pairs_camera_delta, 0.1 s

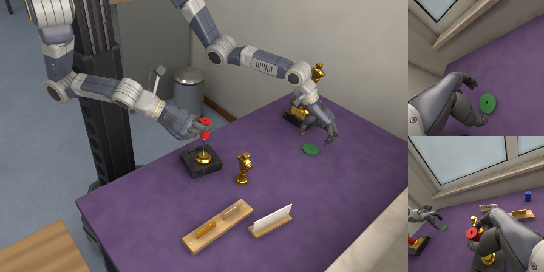R 1 -33 947, 69 14 71, 53 57 -63, 13, tips 15 26 125, 15 64 126, 7 45 63, -10 42 56, -22 42 51. L 387 4 1117, -4 76 65, -88 -34 34, 71, tips 15 -3 124, 24 -90 125, 7 -90 125, -10 -40 66, -21 -39 60. Base. Camera 774, 5 -76 -65

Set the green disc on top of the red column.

R: position x=+0 y=+4 z=+3 grip=-13 thumb thumb_x=+2 thumb_y=+18 thumb_z=-5 index index_x=+3 index_y=-17 index_z=-5 middle middle_x=+0 middle_y=+0 middle_z=+0 ring ring_x=-1 ring_y=+1 ring_z=+0 little little_x=+0 little_y=+0 little_z=+0 | L: position x=+0 y=+0 z=+0 grip=+1 thumb thumb_x=+0 thumb_y=+0 thumb_z=+0 index index_x=+0 index_y=+0 index_z=+0 middle middle_x=+0 middle_y=+0 middle_z=+0 ring ring_x=+0 ring_y=+0 ring_z=-1 little little_x=+0 little_y=+0 little_z=+0 | base forward=+0 left=+0 turn_left=+0.0
